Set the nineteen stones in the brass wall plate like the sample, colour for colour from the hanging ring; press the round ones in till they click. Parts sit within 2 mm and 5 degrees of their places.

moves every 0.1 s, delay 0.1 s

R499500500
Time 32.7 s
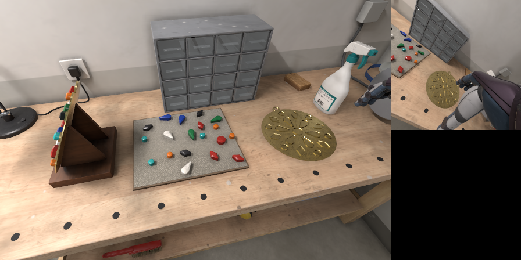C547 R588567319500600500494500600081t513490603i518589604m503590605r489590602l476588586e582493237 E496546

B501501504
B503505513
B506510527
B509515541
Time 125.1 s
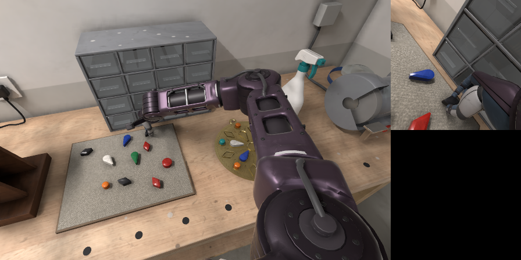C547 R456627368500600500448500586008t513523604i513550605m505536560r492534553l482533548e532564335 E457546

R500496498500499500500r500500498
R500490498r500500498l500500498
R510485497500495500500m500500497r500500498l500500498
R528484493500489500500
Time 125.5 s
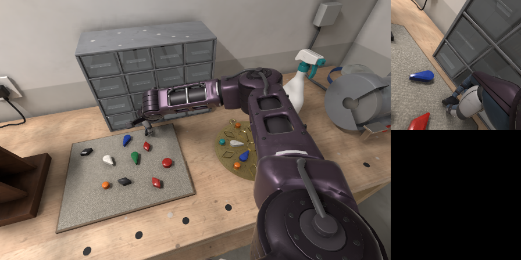C547 R456625367500600500447500585008t513523604i513550605m505537557r492534551l483533546e533564335 E457546

R546485491499485500500r500500498l500500498
R556487491499486500500m500500498r500501498l500501498
R559488495499488499500
R559490498498490499500
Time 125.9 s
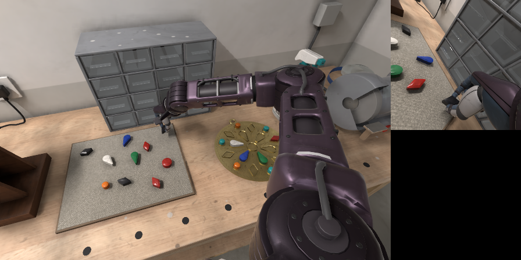C547 R474620365500600500433500574008t513523604i513550605m505537555r492534549l482533544e550560331 E457546

R558492503498492499500m500501498r500501499l500501499
R556494506499494500500
R555496509500496500500
R553498510500497500500
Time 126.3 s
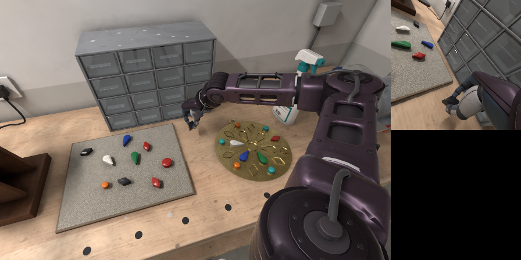C547 R497617366500600498426502567009t513523604i513550605m505538553r492535548l482534543e569558321 E457546

R553500511t502516495i502486495r499501499l500501500
R552502511500498500500
R552504510
R551505509501499500500
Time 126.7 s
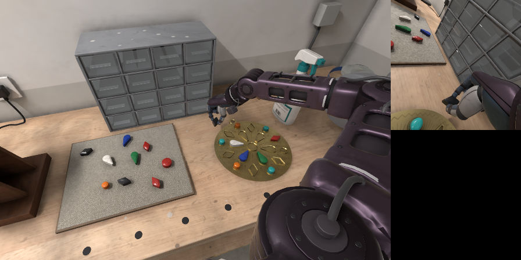C547 R518617371500600498424501565008t513523604i513551605m505538552r491536547l482535543e580557312 E457546

R551506508501499499500
R551507508501499499500
R548507506501499500500
R542508504
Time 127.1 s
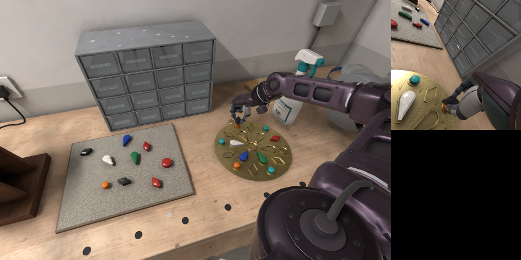C547 R538620375500600499423501564008t513523604i513551605m505538552r491536547l482535543e585556306 E457546

R530507502
R518506501
R508503500
R502501500
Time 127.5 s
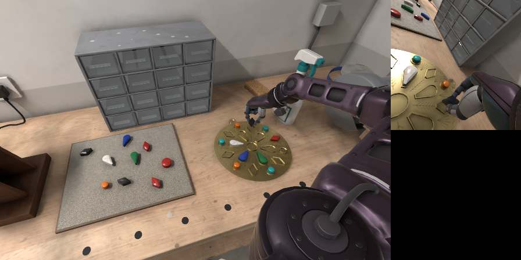C547 R549623376500600500423500564008t513524604i513551605m505538552r491536547l482535543e587556303 E457546

hold
hold
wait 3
R498499499
hold
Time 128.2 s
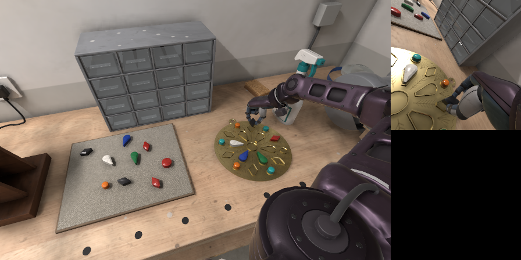C547 R550623376500600500423500564008t513524604i513551605m505538552r491536547l482535543e587556303 E457546

R498500500
hold
hold
R499505499
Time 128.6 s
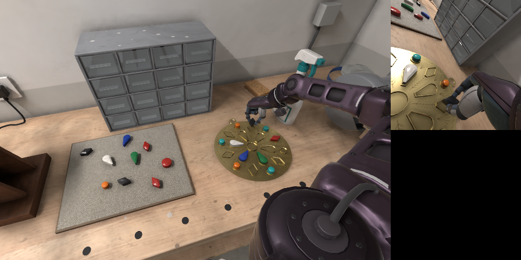C547 R550623376500600500423500564008t513524604i513551605m505538552r491536547l482535543e587556303 E457546

R500510499501499500500
R500512499
R499511499
R499507500
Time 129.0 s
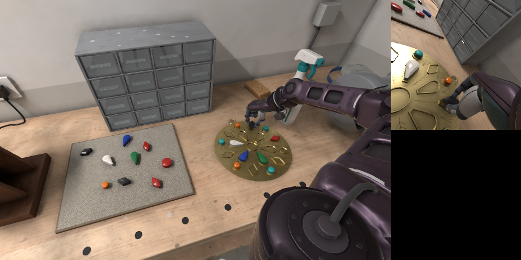C547 R550627376500600500422500563008t513524604i513551605m505538552r491536547l482535543e586557304 E457546

R499503501e498507501
R499500499
R498500497
hold
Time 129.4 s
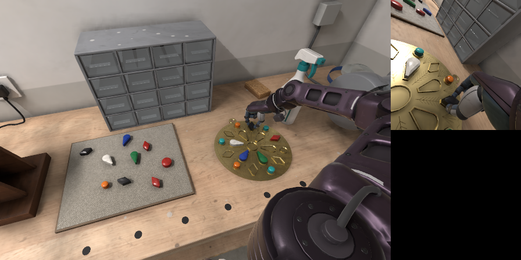C547 R550628376500600500422500563008t513523604i513551605m505538552r491536547l482535543e586558304 E457546

R499501499
R499500500
R499500500
hold
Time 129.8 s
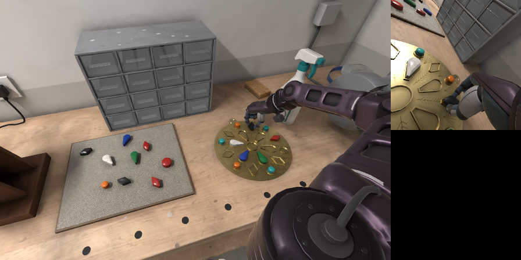C547 R550628376500600500422500563008t513523604i513551605m505538552r491536547l482535543e586558304 E457546

hold
R499499500t502511497i502489496
R499498500t501504499i501496499
Rt500499500i500501500
